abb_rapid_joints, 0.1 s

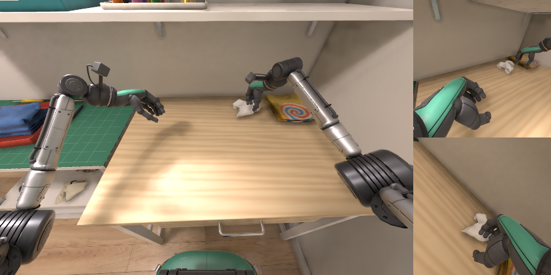R joints 67 27 -35 74 40 -75 11, 697 -202 105, 1 -1 -100, 98 20 1, 37, tips 15 21 124, 21 73 125, 4 73 126, -13 73 121, -28 75 109. L joints 40 34 -6 101 71 -80 23, 564 174 154, -13 -63 -77, -98 21 -1, 32, tips 15 -23 125, 21 -70 126, 4 -70 125, -13 -71 122, -27 -73 110. Torso joints 191. Base. Head 0 36. Camera 169 0 457, 68 0 -73, 0 -100 0
T_ROB_R: MoveAbsJ [67.2,27.2,-35.5,73.8,40.2,-74.9,11.0], vmax, fine, tool0;
T_ROB_R: g_MoveTo 36.5;
T_ROB_R: Set_thumb [14.9,21.1,124.4];
T_ROB_R: Set_index [20.8,72.5,125.5];
T_ROB_R: Set_middle [4.2,72.8,125.6];
T_ROB_R: Set_ring [-12.9,73.1,121.5];
T_ROB_R: Set_little [-28.0,75.1,109.3];
T_ROB_L: MoveAbsJ [40.5,33.7,-6.5,101.2,70.6,-80.3,22.6], vmax, fine, tool0;
T_ROB_L: g_MoveTo 32.1;
T_ROB_L: Set_thumb [14.8,-23.1,124.5];
T_ROB_L: Set_index [20.8,-70.2,125.7];
T_ROB_L: Set_middle [4.0,-70.2,125.4];
T_ROB_L: Set_ring [-12.8,-70.6,122.0];
T_ROB_L: Set_little [-27.5,-72.6,109.5];
Set_torso [191.5];
Set_base [0.0,0.0,0.0];
Set_head [0.1,36.0];

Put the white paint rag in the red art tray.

T_ROB_R: MoveAbsJ [68.4,25.4,-35.5,68.5,45.6,-71.7,-0.4], vmax, fine, tool0;
T_ROB_R: g_MoveTo 30.6;
T_ROB_R: Set_thumb [15.5,24.3,123.9];
T_ROB_R: Set_index [20.9,70.5,125.5];
T_ROB_R: Set_middle [4.2,70.2,125.1];
T_ROB_R: Set_ring [-12.9,71.1,121.5];
T_ROB_R: Set_little [-27.5,73.1,109.3];
T_ROB_L: g_MoveTo 32.3;
T_ROB_L: Set_thumb [14.7,-23.2,124.5];
T_ROB_L: Set_index [20.9,-70.1,125.7];
T_ROB_L: Set_middle [4.0,-70.7,125.4];
T_ROB_L: Set_ring [-12.8,-71.2,121.9];
T_ROB_L: Set_little [-27.4,-73.2,109.5];
